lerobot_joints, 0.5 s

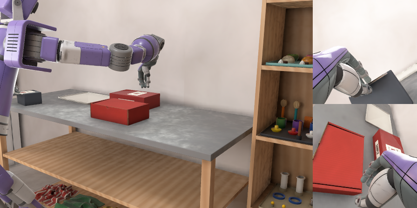R joints 103 44 -62 60 95 -87 -55, 596 -285 185, -6 -16 -99, 35 92 -17, 30, tips 16 25 124, 21 69 125, 4 69 125, -12 70 121. L joints 33 87 -75 70 74 77 21, 392 561 77, 84 -15 -53, -52 9 -85, 4, tips 15 -39 125, 21 -58 126, 4 -57 125, -12 -55 123. Torso joints 439. Base. Camera -639 -1273 433, 78 58 -21, 60 -80 1
{"right_j1.pos": 102.8, "right_j2.pos": 43.6, "right_j3.pos": -62.1, "right_j4.pos": 60.1, "right_j5.pos": 94.8, "right_j6.pos": -86.6, "right_j7.pos": -55.2, "right_grip.pos": 31, "right_thumb_x.pos": 15.5, "right_thumb_y.pos": 24.7, "right_thumb_z.pos": 124.5, "right_index_x.pos": 20.9, "right_index_y.pos": 69.2, "right_index_z.pos": 125.3, "right_middle_x.pos": 4.1, "right_middle_y.pos": 69.3, "right_middle_z.pos": 125.0, "right_ring_x.pos": -12.5, "right_ring_y.pos": 70.1, "right_ring_z.pos": 121.4, "left_j1.pos": 33.1, "left_j2.pos": 86.7, "left_j3.pos": -75.1, "left_j4.pos": 69.9, "left_j5.pos": 74.1, "left_j6.pos": 76.6, "left_j7.pos": 21.0, "left_grip.pos": 4, "left_thumb_x.pos": 14.8, "left_thumb_y.pos": -38.8, "left_thumb_z.pos": 125.4, "left_index_x.pos": 21.3, "left_index_y.pos": -57.6, "left_index_z.pos": 126.1, "left_middle_x.pos": 3.7, "left_middle_y.pos": -57.5, "left_middle_z.pos": 125.4, "left_ring_x.pos": -12.5, "left_ring_y.pos": -54.6, "left_ring_z.pos": 122.6, "t1.pos": 438.8, "forward.pos": 0.0, "left.pos": 0.0, "turn_left.pos": 0.0}

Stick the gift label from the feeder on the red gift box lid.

{"right_j1.pos": 102.8, "right_j2.pos": 43.6, "right_j3.pos": -62.1, "right_j4.pos": 60.1, "right_j5.pos": 94.7, "right_j6.pos": -86.6, "right_j7.pos": -55.2, "right_grip.pos": 30, "right_thumb_x.pos": 15.4, "right_thumb_y.pos": 24.9, "right_thumb_z.pos": 124.4, "right_index_x.pos": 20.9, "right_index_y.pos": 69.5, "right_index_z.pos": 125.0, "right_middle_x.pos": 4.2, "right_middle_y.pos": 69.1, "right_middle_z.pos": 124.8, "right_ring_x.pos": -12.5, "right_ring_y.pos": 70.2, "right_ring_z.pos": 121.4, "left_j1.pos": 33.2, "left_j2.pos": 86.6, "left_j3.pos": -75.0, "left_j4.pos": 69.7, "left_j5.pos": 74.0, "left_j6.pos": 76.4, "left_j7.pos": 21.2, "left_grip.pos": 1, "left_thumb_x.pos": 16.8, "left_thumb_y.pos": -51.8, "left_thumb_z.pos": 119.4, "left_index_x.pos": 20.3, "left_index_y.pos": -46.6, "left_index_z.pos": 122.1, "left_middle_x.pos": 4.7, "left_middle_y.pos": -51.5, "left_middle_z.pos": 123.4, "left_ring_x.pos": -12.5, "left_ring_y.pos": -50.2, "left_ring_z.pos": 120.7, "t1.pos": 438.7, "forward.pos": 0.0, "left.pos": -0.3, "turn_left.pos": 0.0}
